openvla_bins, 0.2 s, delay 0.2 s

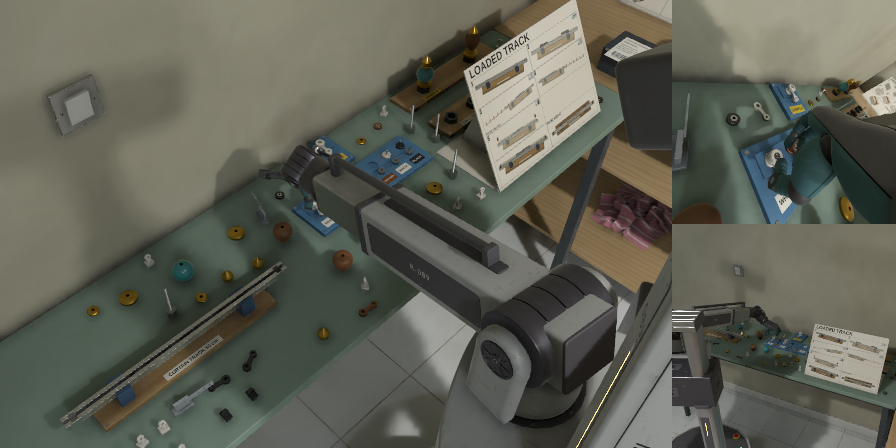R -49 -57 1610, 0 67 74, 24 -72 65, 4, tips 17 31 104, 18 65 105, 6 35 86, -9 31 78, -18 32 69. Base. Camera 1203, 0 -67 -74

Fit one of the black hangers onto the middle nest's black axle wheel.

127 122 120 128 128 128 19 128 128 128 128 128 128 128 128 128 128 128 128 128 128 128 128 128 128
